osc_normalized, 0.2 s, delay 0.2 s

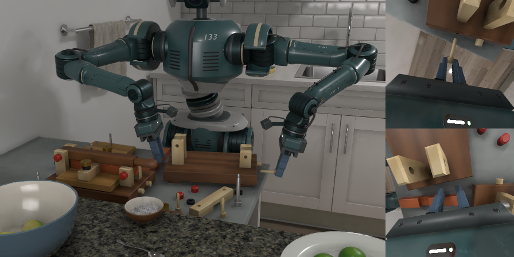R 402 -15 59, -5 25 -97, 98 19 0, 28. L 335 337 31, 6 -25 -97, -98 -19 -1, 13. Base. Camera 1507 474 543, -90 -31 -31, -32 95 -1

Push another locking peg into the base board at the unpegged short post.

[-0.003, 0.001, -0.016, 0.000, 0.000, 0.000, 0.49, -0.001, -0.003, 0.002, 0.000, 0.000, 0.000, 1.00, 0.000, 0.000, 0.000]
